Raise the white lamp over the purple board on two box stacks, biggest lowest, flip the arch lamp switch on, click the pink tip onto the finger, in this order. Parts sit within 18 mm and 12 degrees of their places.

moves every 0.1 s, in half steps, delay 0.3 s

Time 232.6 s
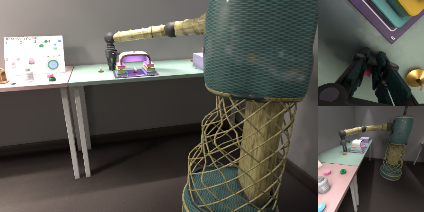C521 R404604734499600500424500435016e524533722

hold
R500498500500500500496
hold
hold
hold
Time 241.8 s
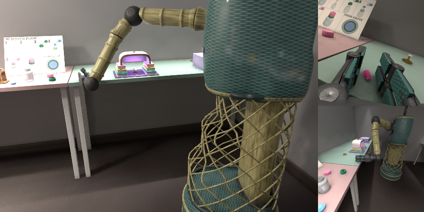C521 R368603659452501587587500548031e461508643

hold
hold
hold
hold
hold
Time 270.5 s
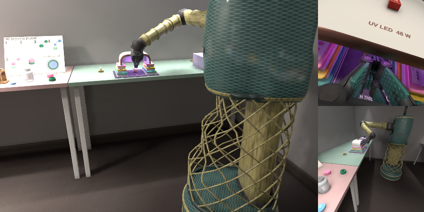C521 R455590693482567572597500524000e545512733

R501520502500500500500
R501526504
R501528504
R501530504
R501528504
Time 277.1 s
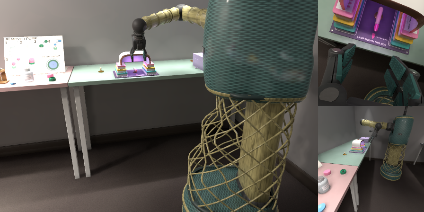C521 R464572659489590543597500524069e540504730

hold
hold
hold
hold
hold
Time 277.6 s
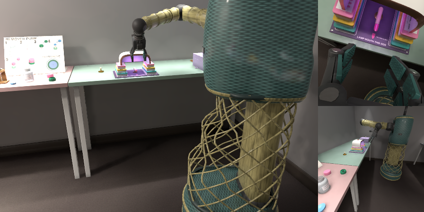C521 R464572659489590543597500524069e540504730

done
